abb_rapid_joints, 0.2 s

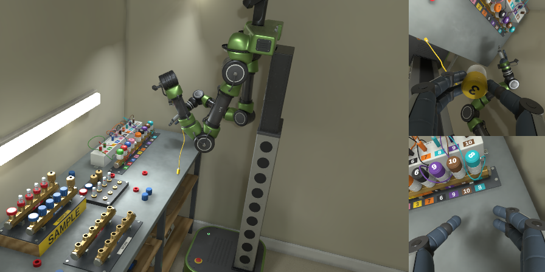R joints 24 -12 111 53 -82 64, 499 -274 142, 57 0 -82, -14 -98 -10, 50, tips 0 -34 146, 12 33 147, -12 33 147. L joints 13 9 142 76 -103 166, 403 108 446, 1 -56 -83, 46 -73 50, 27, tips 0 21 143, 12 -24 146, -12 -24 146. Torso joints 733. Base. Camera -161 1931 1119, 18 -89 -41, -96 -24 10
T_ROB_R: MoveAbsJ [23.7,-11.6,110.9,53.3,-82.1,63.8], vmax, fine, tool0;
T_ROB_R: g_MoveTo 49.9;
T_ROB_R: Set_thumb [0.0,-33.9,145.5];
T_ROB_R: Set_index [11.5,33.3,146.8];
T_ROB_R: Set_middle [-11.5,32.9,146.7];
T_ROB_L: MoveAbsJ [12.8,9.4,142.4,76.3,-103.3,166.4], vmax, fine, tool0;
T_ROB_L: g_MoveTo 27.5;
T_ROB_L: Set_thumb [0.0,21.0,143.3];
T_ROB_L: Set_index [11.5,-23.6,145.9];
T_ROB_L: Set_middle [-11.5,-23.5,145.9];
Set_torso [733.4];
Set_base [0.0,0.0,0.0];

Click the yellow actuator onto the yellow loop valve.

T_ROB_R: g_MoveTo 50.0;
T_ROB_R: Set_thumb [0.0,-33.3,145.5];
T_ROB_R: Set_index [11.5,32.7,146.7];
T_ROB_R: Set_middle [-11.5,33.2,147.2];
T_ROB_L: MoveAbsJ [2.3,9.0,141.2,69.2,-102.0,165.5], vmax, fine, tool0;
T_ROB_L: g_MoveTo 12.6;
T_ROB_L: Set_thumb [0.0,-11.3,127.1];
T_ROB_L: Set_index [11.5,9.1,131.0];
T_ROB_L: Set_middle [-11.5,9.1,131.0];
